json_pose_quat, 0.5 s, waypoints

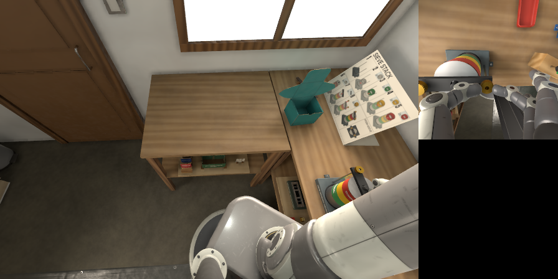R 377 -262 208, -7 -5 -100, -85 -53 9, 20, tips 0 -25 158, 30 94 177, 0 18 161, -30 95 177. Base. Camera -3 189 874, 41 24 -88, 51 -86 0
{"arm": {"position": [0.377, -0.262, 0.208], "rotation": [0.039, 0.873, -0.485, -0.020], "gripper": 0.020, "thumb": [0.000, -0.025, 0.158], "index": [0.030, 0.094, 0.177], "middle": [0.000, 0.018, 0.161], "ring": [-0.030, 0.095, 0.177]}, "base": [0.000, 0.000, 0.000]}

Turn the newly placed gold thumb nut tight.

{"arm": {"position": [0.376, -0.259, 0.208], "rotation": [0.022, 0.516, -0.855, -0.037], "gripper": 0.005, "thumb": [0.000, -0.015, 0.153], "index": [0.030, 0.095, 0.176], "middle": [0.000, 0.001, 0.151], "ring": [-0.030, 0.094, 0.177]}}
